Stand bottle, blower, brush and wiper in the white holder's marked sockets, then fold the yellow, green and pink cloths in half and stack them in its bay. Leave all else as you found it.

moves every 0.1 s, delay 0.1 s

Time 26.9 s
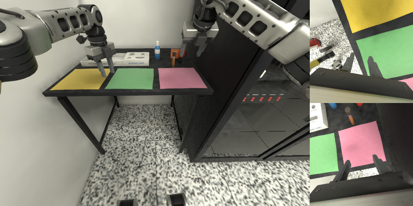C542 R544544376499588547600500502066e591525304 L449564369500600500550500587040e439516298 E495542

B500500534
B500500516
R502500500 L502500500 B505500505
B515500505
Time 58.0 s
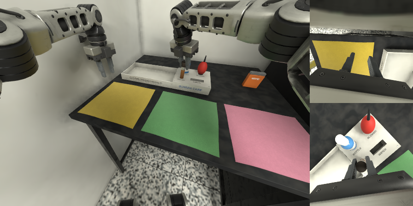C542 R543560379527593523565500424025e569511307 L449564369500600500550500587040e439516298 E495542

R500506499
R500506500
R500505500
R500505500
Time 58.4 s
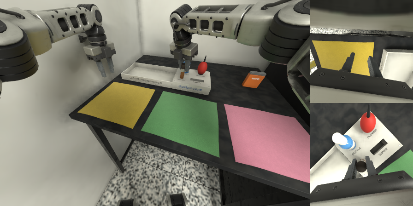C542 R543562379527593523565500424025e570512307 L449564369500600500550500587040e439516298 E495542

R500505500
R500505500e499499500
R500504500
hold
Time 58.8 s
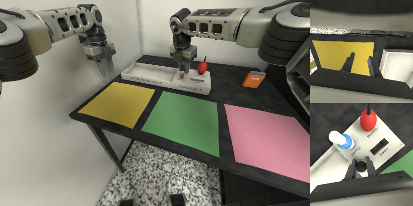C542 R543564379527593523565500424025e570512307 L449564369500600500550500587040e439516298 E495542

hold
R500500500500500500515
hold
hold
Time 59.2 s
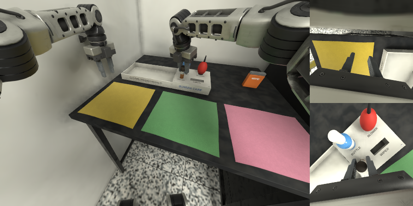C542 R543565379527593523565500424041e570512307 L449564369500600500550500587040e439516298 E495542

R500494500 L503499499500501500500
R501485500 L507498498
R507477499500499500500 L514495495500503500500
R517472498500498500509 L523493493500505500500
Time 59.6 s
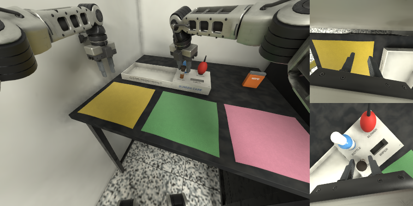C542 R543562379527593523565500424040e569511307 L451564369500600500551500586040e439515298 E495542

R531478497499497501500 L529491491500506500500
R544491496498495501505 L533489489500507500500
R551500496498494501500 L535489489500508500500
R552501495498494501506 L535489489500508500500
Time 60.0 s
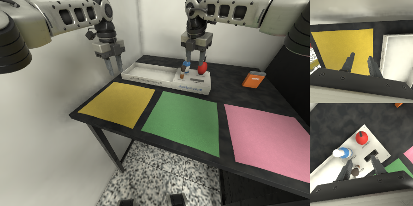C542 R559553377524594523570500429055e584507302 L465559365500600500560500580040e441510297 E495542

R551500495498495501500 L534489489500507500500e515490498
R551499495499495502507 L534489489500507500500e517490498
R552500495499494502500 L535489489500507500500e518493498
R552500495498494501506 L535489489499508499500e520496499
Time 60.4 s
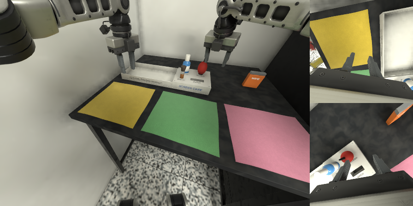C542 R579553375521595523575500434068e596508297 L478555360499600501567500574040e446507296 E495542

R551500495498494501500 L534489489499508499500e521496498
R551500495498494501506 L534490489500507500500
R552500495499495501500 L535489489500507500500
R552500496499495501506 L534489489500507500500
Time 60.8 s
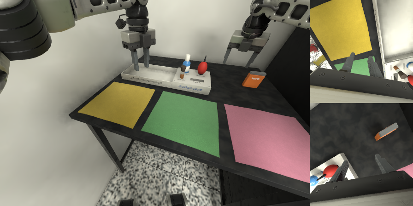C542 R602553373516596523581500442080e606511291 L494550355500600500576500565040e455505295 E495542

R550499496498494501500 L532490490500507500500
R548499495498494501500 L528491491500506500500
R539500496499496500500 L521494493500505500500
R527501497499497500500 L514496496500503500500
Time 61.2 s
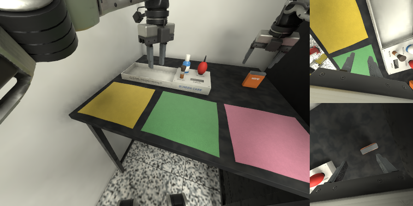C542 R625553371512597521586501449086e609514289 L508545351500600500582500557040e467505293 E495542

R514500499 L507498498
R504500500500500499503 L502500499500501500500
hold
hold
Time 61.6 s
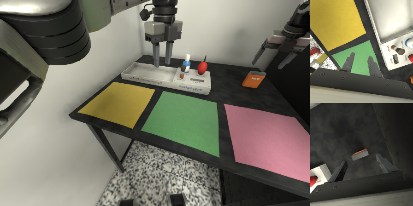C542 R632553370512597521587500451087e608515290 L512544349500600500584500554040e471506292 E495542

hold
hold
B501500502
B506500513
B515500531
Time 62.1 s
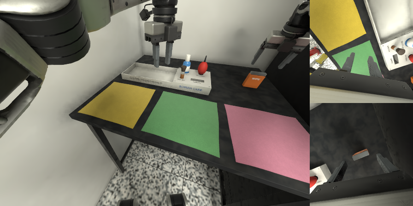C542 R632553370512597521587500451089e609515290 L512544349500600500584500554040e471506292 E495542

R498500503 B523501547
R498501503500499500500 L498501502 B527502556
B527502558
B524501552
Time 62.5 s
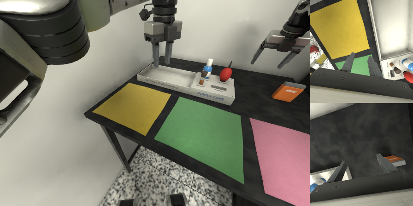C542 R632553371512597521588500452089e610515286 L512544350500600500584500554040e473506291 E495542

B519500539
B510500521
B501500509
R502499497 L502499498 B493500512
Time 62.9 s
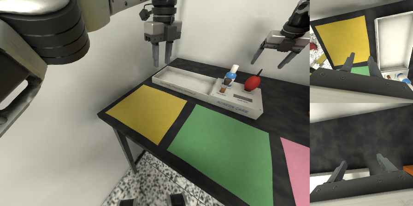C542 R632553370512597521588500452089e609515290 L512544350500600500584500554040e471506292 E495542

B486500525
R499499501 L499500500 B480500539
B475499550
R498499501 L499499500 B470498560
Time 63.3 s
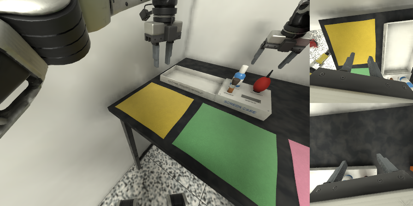C542 R632553371512597521588500452089e610515289 L512544350500600500584500554040e473506294 E495542

B467498567
L499499499500499500500 B465498571
B464497572
B464497571
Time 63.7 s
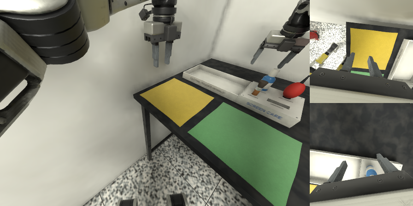C542 R632553371512597521588500452089e610515290 L512544349500600500583500555040e473506295 E495542

B466498568
B469498562
B474499554
R501501500 B479499543
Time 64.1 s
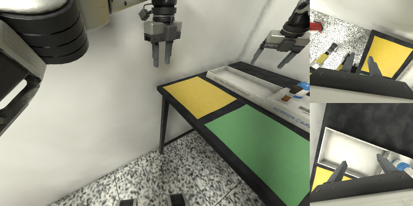C542 R632553371512597521588500452089e610515290 L512544349500600500583500555040e472505295 E495542

R501501500 L501501501 B485499531
B491500517
R502501499 L502501500500501500500 B497500504
B500500491
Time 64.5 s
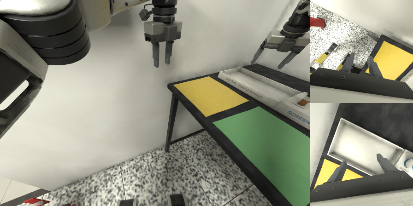C542 R632553370512597521588500452089e609515290 L512544350500600500584500555040e471506292 E495542

R501500500 B501500479
R501500499500501500500 B500500467
R501500499 L501499500 B500500456
B500500447
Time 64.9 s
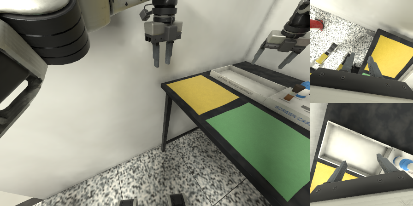C542 R632553370512597521587500451089e608515292 L512544350500600500584500554040e470506292 E495542

R501500499 B500500439
L501501500 B500500433
R501500499 B500500428
B500500426
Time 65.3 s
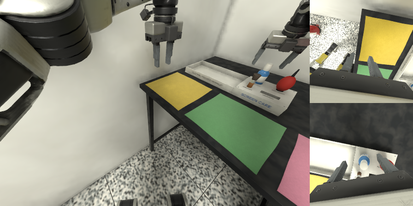C542 R633553370512597521587500451089e607515292 L513544350500600500584500554040e470506291 E495542

B500500425
R501498497500500500500 L501498497 B500500500
R500498498501499500503
hold
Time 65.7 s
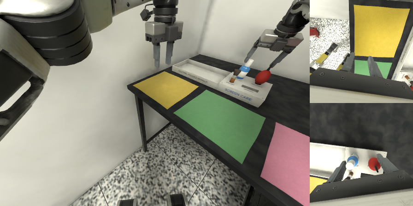C542 R625553375507596526589506454090e608515291 L513544349500600500584500554040e472506292 E495542

hold
hold
hold
hold
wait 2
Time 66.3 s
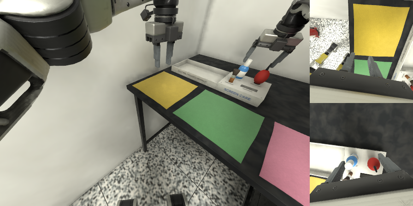C542 R626553374508596526589505454097e608515290 L513544349500600500584500554040e472506292 E495542

hold
R500500499500500500500
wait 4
R502499499500500500492
R501494500
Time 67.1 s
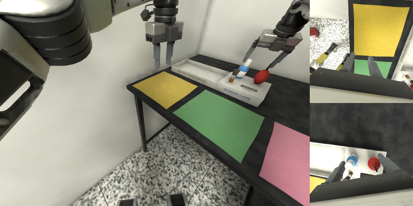C542 R625553374508596526589505454096e608515291 L513544349500600500584500554040e472506292 E495542

R502488499
R502478499
R501471500
R500474500
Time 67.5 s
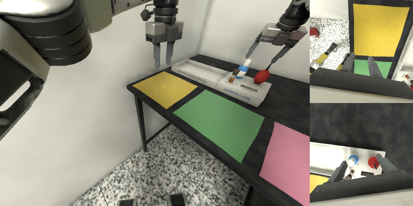C542 R625546375508596526589505454088e605513292 L513544349500600500584500554040e472506292 E495542

R499484501
R499493501
hold
hold
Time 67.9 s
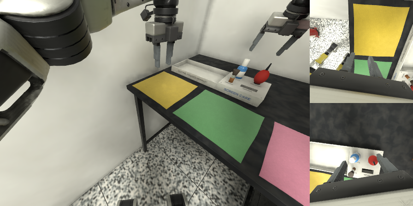C542 R625540375507596526589505454088e599510295 L513544349500600500584500554040e472506292 E495542

hold
B500500496
B500500484
B500500468
R503501499 L502500500 B500500452
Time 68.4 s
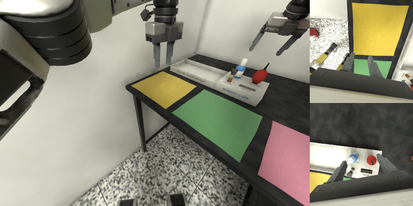C542 R625540375508596526589505454088e599510295 L513544349500600500584500554040e472506292 E495542

B500500441
R502500499 B500500436
B500500435
L500500500 B500500439
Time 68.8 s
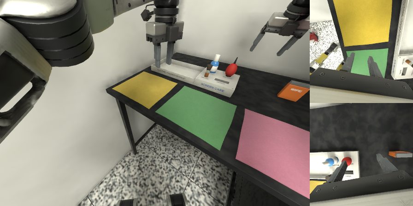C542 R625540375508596526589505454088e600510295 L513544349500600500584500554040e473506292 E495542

B500500448
B500500460
L499500500 B500500476
R498500501
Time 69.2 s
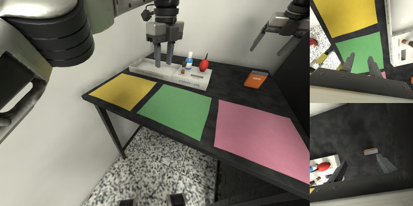C542 R625540375507596526589506454088e600510295 L513544349500600500584500554040e473506292 E495542

R497500501 L498499500
R498500501
L500500500
hold
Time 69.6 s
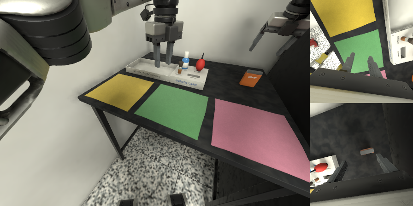C542 R625540375508596526589505454088e599510295 L513544349500600500584500554040e472506292 E495542

hold
hold
R502506500500500499500
R504515500500500498500
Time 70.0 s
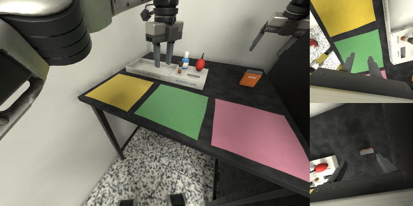C542 R625540375508596526589505454088e599510296 L513544349500600500584500554040e472506292 E495542

R508526499501501497500
R510531500501501496500
R509527500501501497500
R505518500501500498500
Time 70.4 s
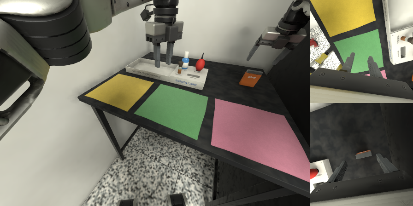C542 R628552375513595527588501453088e607514291 L513544349500600500584500554040e472506292 E495542

R503508499
hold
hold
hold
R501507502
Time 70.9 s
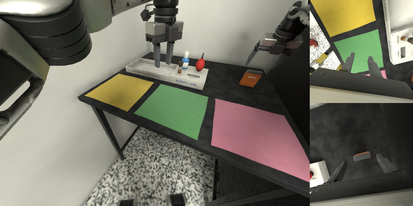C542 R629555375514595528589500454088e610516290 L513544349500600500584500554040e472506292 E495542

R502515504500499500500
R503522505500498500500
R504524506500498499500
R504520505
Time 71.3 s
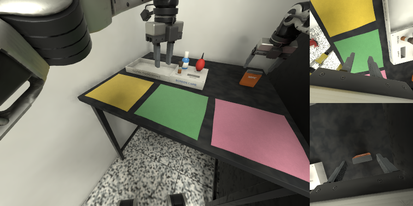C542 R630561376514595528589500455088e609519291 L513544349500600500584500554040e472506292 E495542

R502514504500499500500
R501507502
hold
hold
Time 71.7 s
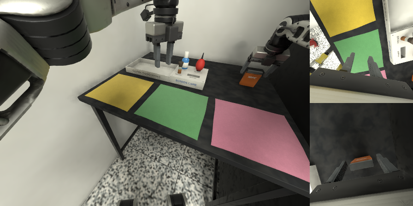C542 R631568378514595528590500456088e608522292 L513544349500600500584500554040e472506292 E495542

R500500500500500500460
R500500500500500500460
R500500500500500500476
hold
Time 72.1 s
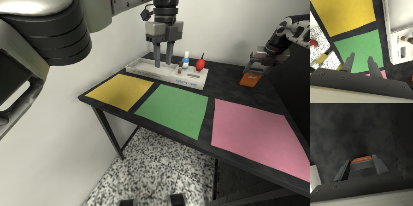C542 R631568378514595528590500456062e608522292 L513544349500600500584500554040e472506292 E495542

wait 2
R500493500
R500483500
R499471500
R496464500
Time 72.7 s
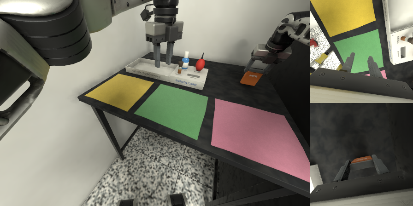C542 R631564378514595528590500456062e607521293 L513544349500600500584500554040e472506292 E495542

R482469502
R468480503
R458490504
R452497504
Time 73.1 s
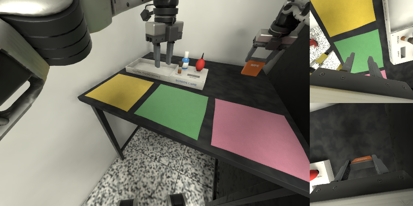C542 R624551379514595528590500456062e604515294 L513544349500600500584500554040e472506292 E495542

R450500505
R450500505
R450500504e486493508
R450500504e483493508
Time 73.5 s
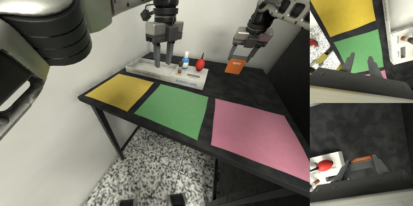C542 R602551381514595528590499456062e601513295 L513544349500600500584500554040e472506292 E495542

R450500505e480495510
R450501505
R451500505
R452500504
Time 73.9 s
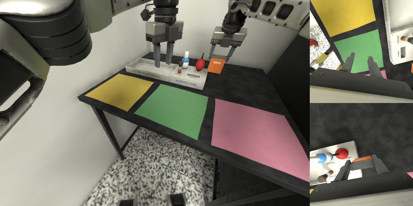C542 R579551383514595528590500456062e593510300 L513544349500600500584500554040e472506292 E495542

R457501504
R465503504
R479508502
R492512501
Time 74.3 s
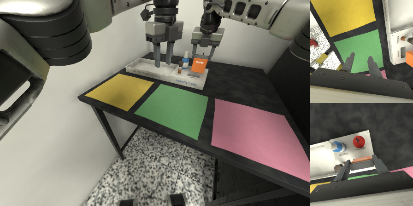C542 R561551385514595528590499456062e581510304 L513544349500600500584500554040e472506292 E495542

R499509500
R500505500
hold
hold
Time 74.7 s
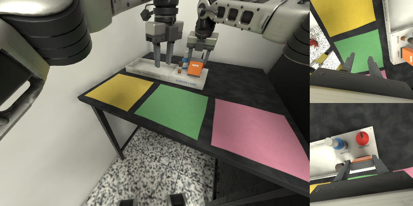C542 R558555385514595528590500456062e581512305 L513544349500600500584500554040e472506292 E495542

hold
R501501499
R501503499
R501504499
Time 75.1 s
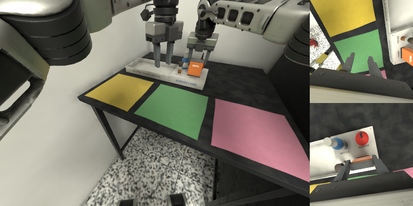C542 R559556385514595528590500456062e581512305 L513544349500600500584500554040e472506292 E495542

R500505499
R500506500
R500506500
R500505500
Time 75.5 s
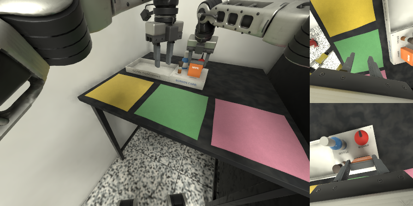C542 R559558384514595528590500456062e582513305 L513544349500600500584500554040e472506292 E495542

R500505500
R499505500
R500505500
R500505500
